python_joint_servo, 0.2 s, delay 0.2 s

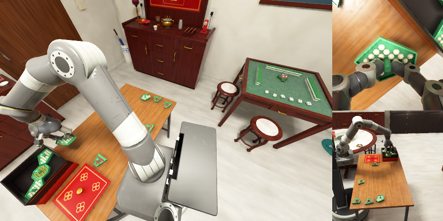R joints 42 33 50 103 -45 63 -29, 614 -21 197, 8 4 -100, 86 51 9, 7, tips 0 -17 176, 30 95 176, 0 14 178, -30 96 176. Torso joints 752. Base. Head -76 53. Camera -42 85 812, 15 -58 -80, -97 -25 0
arm.servo_j([0.735, 0.576, 0.878, 1.789, -0.791, 1.092, -0.498])
arm.gripper.move(0.007)
arm.move_thumb(0.000, -0.017, 0.176)
arm.move_index(0.030, 0.095, 0.176)
arm.move_middle(0.000, 0.014, 0.178)
arm.move_ring(-0.030, 0.096, 0.176)
torso.move(0.752)
base.move(0.000, 0.000, 0.000)
head.move(-1.321, 0.929)

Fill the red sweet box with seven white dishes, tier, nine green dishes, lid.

arm.servo_j([0.540, 0.599, 0.883, 1.785, -0.831, 1.076, -0.312])
arm.gripper.move(0.000)
arm.move_thumb(0.000, -0.006, 0.171)
arm.move_index(0.030, 0.095, 0.177)
arm.move_middle(0.000, -0.005, 0.170)
arm.move_ring(-0.030, 0.095, 0.176)
